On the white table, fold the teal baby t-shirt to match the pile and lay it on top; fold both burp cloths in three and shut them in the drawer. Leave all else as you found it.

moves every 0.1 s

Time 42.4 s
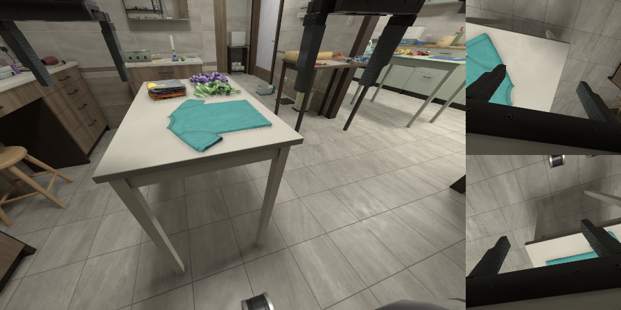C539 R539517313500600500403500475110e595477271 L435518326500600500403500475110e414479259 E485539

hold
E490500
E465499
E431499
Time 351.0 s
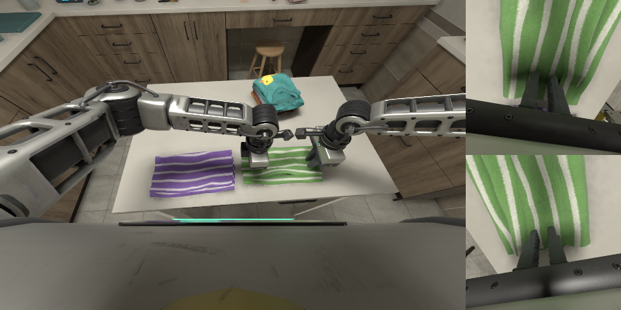C562 R565622307499600497497503600015e618529276 L517622305500600497504497400015e445556305 E500562

R500504500 L500502501
hold
R500502499500499498508 L500501500499499500507
R500502498 L500502499
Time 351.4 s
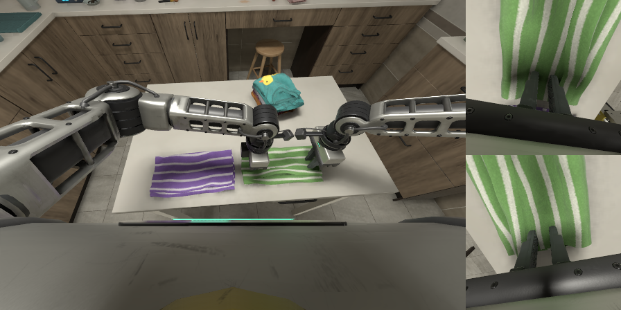C562 R565622307498600496497504600023e618529276 L517622305500600497504497400021e446556305 E500562

R500502496501499498512 L501502497500499500515
R501502495502499498500 L501502496
R501502494501499498510 L501502495500500500510
R501502493 L500501494
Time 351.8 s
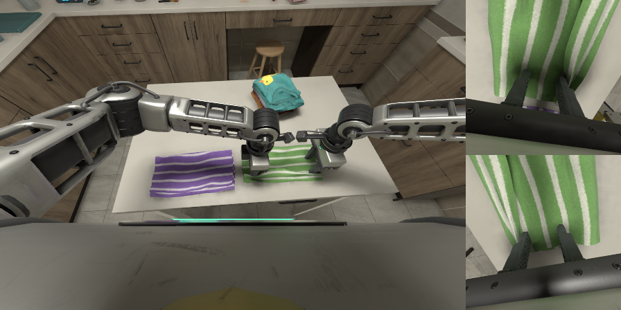C562 R566622305498600498497502600042e619529274 L517622303500600499504499400041e446556305 E500562

R501503494501499498511 L500502494499499500511
R501503493 L500501493
R501502492500499498511 L501502493499499500512
R501502492 L501502494
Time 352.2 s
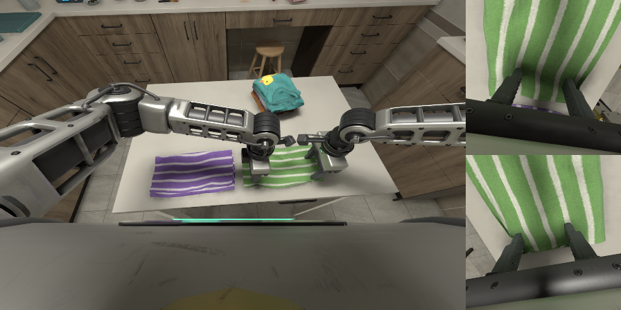C562 R566622303498600499497501600063e620529273 L517622301500600499504500400063e446557305 E500562

R501502493500499498511 L501502494499500500511
R501502492 L500502493
R501503493501499497509 L500502493499499500510
R501502493 L501502494
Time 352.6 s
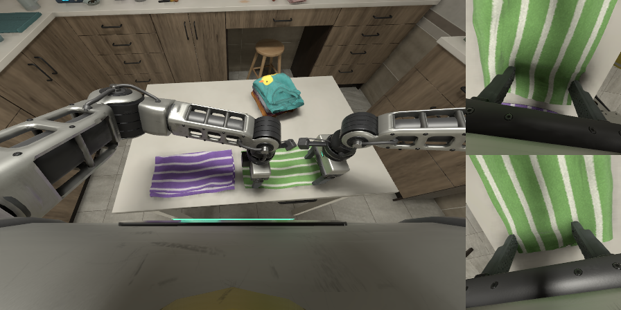C562 R566622300499600500497500600083e621530271 L517622298500600500504500400084e446557305 E500562

R501502493500499498507 L501501495499499500506
R501502494 L501501494
R501502495 L501501495
hold
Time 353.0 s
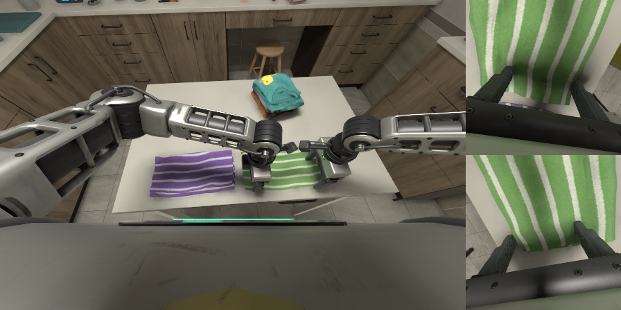C562 R566622298498600499496500600090e622530270 L517622296500600501504501400090e446558304 E500562

hold
R500500498 L500499499
R501498498 L500497499
R501494499 L500493500
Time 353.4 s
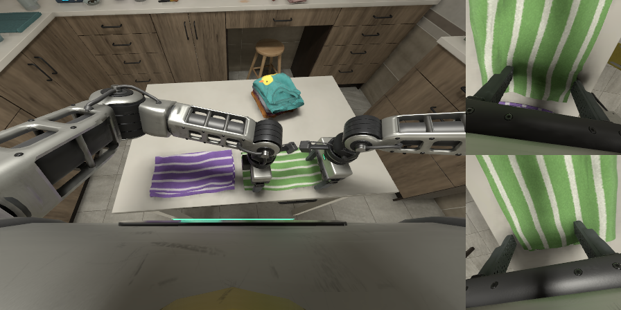C562 R566621297499600499496501600090e622530269 L517621296500600500505500400090e446558304 E500562

R502490500 L500489501
R503486501 L500485500
R503483501 L500483499
R503480500 L500480500
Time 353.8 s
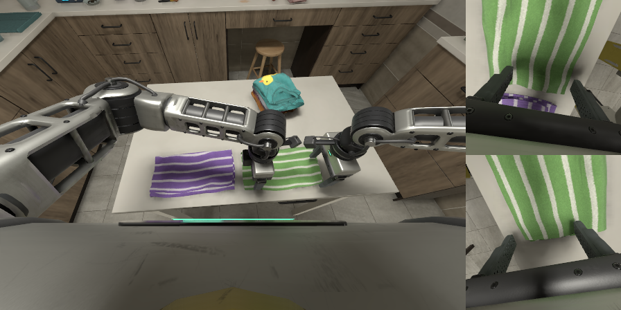C562 R567614297500600499496501600090e623528266 L517614296500600499505499400090e446555306 E500562

R503480500 L500480500
R502488501 L500488500
R501497500 L500496500
R500500500
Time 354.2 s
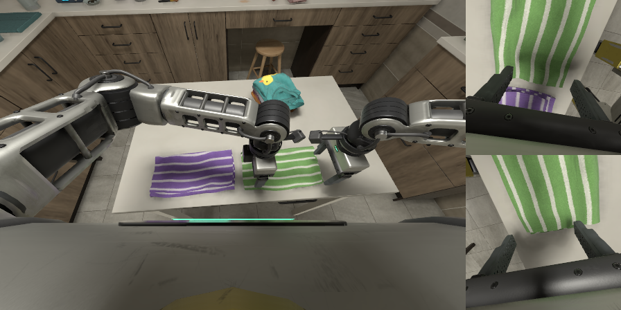C562 R568610297500600500496500600090e624526263 L517610296500600499505499400090e446552307 E500562

R500500500
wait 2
B497500500
B489500500
B477500500
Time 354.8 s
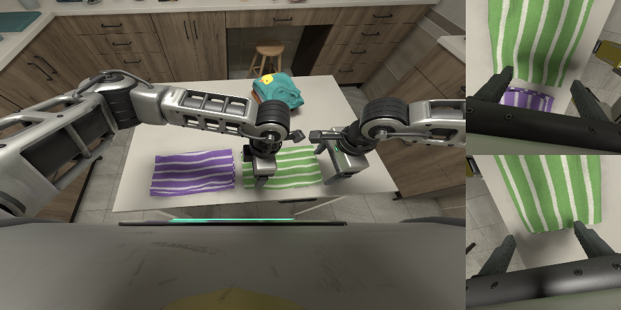C562 R568610297500600499496501600090e624526263 L517610296500600499505499400090e446552306 E500562

B465500499
B455500499
B447500499
B441500500
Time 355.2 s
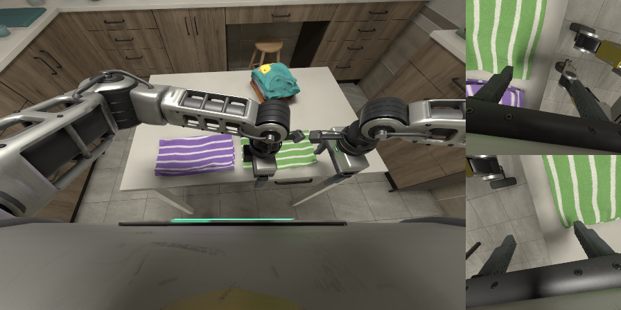C562 R568610297500600499496501600090e624526260 L517610296500600499505499400090e446552303 E500562

B438500500
B437500499
B438500499
B441500499
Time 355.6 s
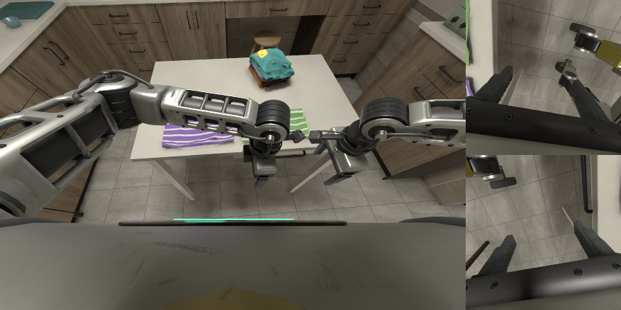C562 R568610297500600499496501600090e624526260 L517610296500600499505499400090e446552303 E500562

B447500499
B454500499
B464500500
B474500500
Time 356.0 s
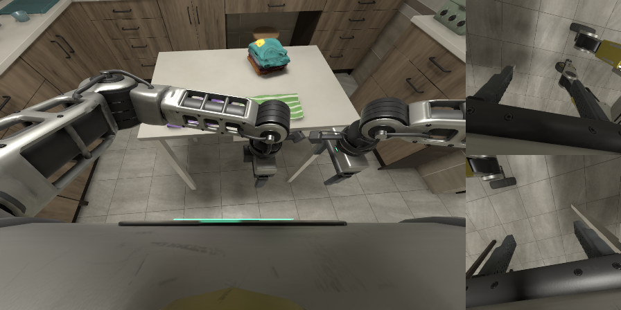C562 R568610298500600500496500600090e624526262 L517610296500600499505499400090e446552305 E500562

B486500500
hold
hold
B500500500 E499499
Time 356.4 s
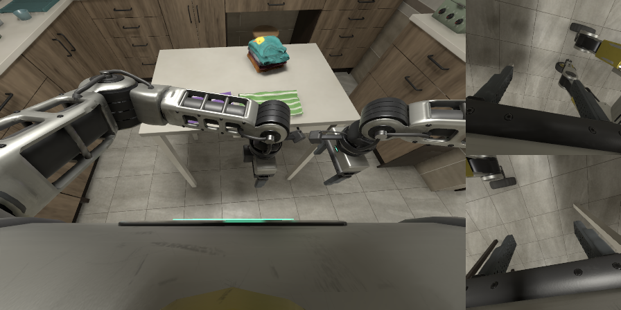C562 R568610297500600499496501600090e624526263 L517610296500600499505499400090e446552307 E500562

E487488
E466471
E451459
E455463
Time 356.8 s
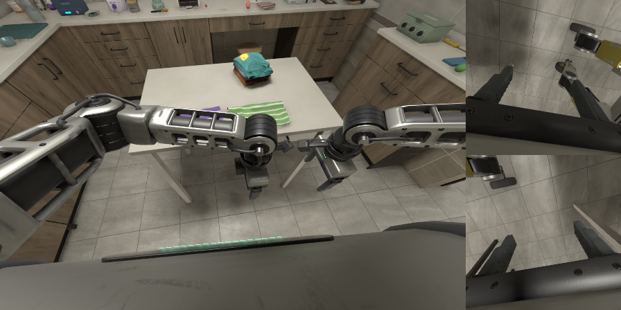C557 R560612303500600499484501599090e620528276 L510611296500600499516499401090e438554299 E494557

hold
hold
hold
hold
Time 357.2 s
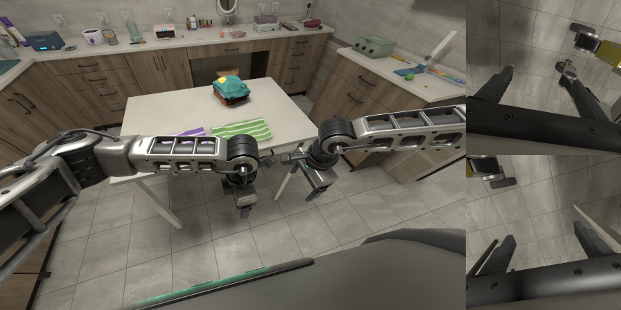C552 R553613308500600499475501597090e616529286 L504613296500600499526499403090e432555291 E488552

hold
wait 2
R498504509505499503494 L497499509503500501500
R495508519510499507488 L495499518505500501503
R495509522511499508500 L494499521506500502500
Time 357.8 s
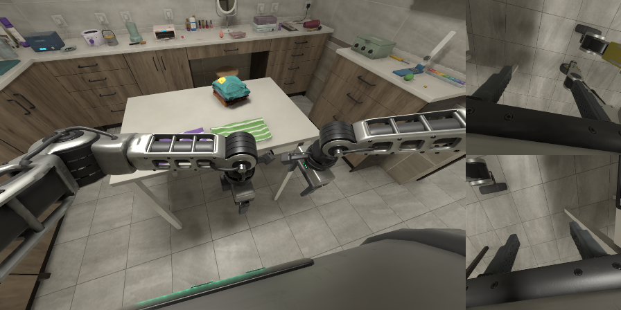C552 R552615312495600507474492596078e616530285 L503613299499600503525503403093e432554292 E488552

R495509521511499508494 L494499521506500502500
R494509520511499508500 L494499521506500501500
R494509520511499507494 L494499521507500501500
R494509521512499507500 L493498521506500502500
